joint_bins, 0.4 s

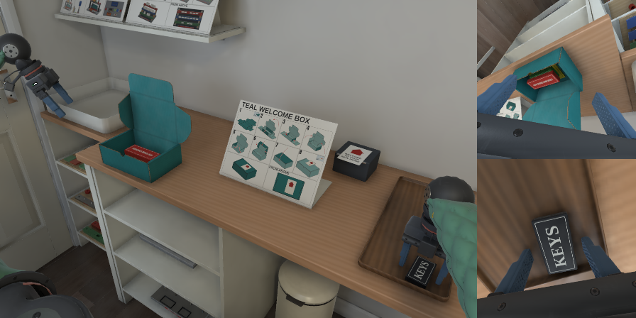R joints 98 81 -96 97 -89 91 28, 689 -662 24, 0 0 -100, -19 -98 0, 71. L joints 113 84 -90 120 109 -81 -9, 617 436 227, 30 -36 -88, 74 67 -2, 110. Torso joints 518. Base. Camera -24 -576 661, 75 43 -51, 50 -87 1

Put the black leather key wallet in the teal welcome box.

127 128 128 128 128 127 128 165 128 128 128 128 128 128 128 255 128 128 128 128
